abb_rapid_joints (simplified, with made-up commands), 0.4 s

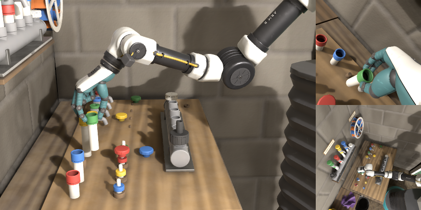R joints 26 22 84 17 -73 6, 570 -396 164, 1 -1 -100, 99 -15 1, 25, tips 15 27 124, 24 68 126, 6 67 126, -10 41 57, -22 41 52. Torso joints 447. Base. Camera 831 610 552, -39 -86 -33, -91 42 0
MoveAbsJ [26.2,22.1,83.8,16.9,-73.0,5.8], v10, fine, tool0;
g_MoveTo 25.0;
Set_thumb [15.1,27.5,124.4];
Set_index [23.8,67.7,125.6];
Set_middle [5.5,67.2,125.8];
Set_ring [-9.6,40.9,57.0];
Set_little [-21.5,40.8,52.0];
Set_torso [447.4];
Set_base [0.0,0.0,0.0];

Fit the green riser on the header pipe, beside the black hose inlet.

MoveAbsJ [11.7,27.1,108.8,11.5,-85.8,27.7], v300, fine, tool0;
g_MoveTo 10.0;
Set_thumb [16.9,49.3,117.3];
Set_index [21.8,56.1,122.7];
Set_middle [5.4,54.9,121.6];
Set_ring [-10.4,42.7,55.8];
Set_little [-21.3,41.3,51.6];
Set_base [0.0,-0.1,0.0];
